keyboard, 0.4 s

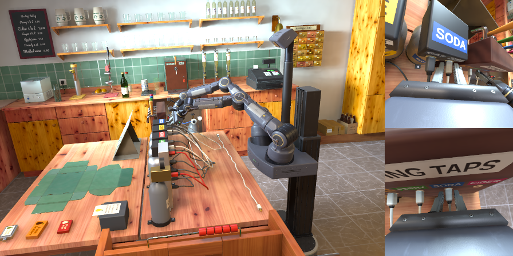R -210 656 2058, -57 82 -7, -11 0 99, 25. L -183 598 1805, -62 67 41, -9 -58 81, 23. Base. Camera 823, -2 33 94, 100 5 0

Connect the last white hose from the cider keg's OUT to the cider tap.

R> d5 r4 w1 L> d7 r5 s2 z3
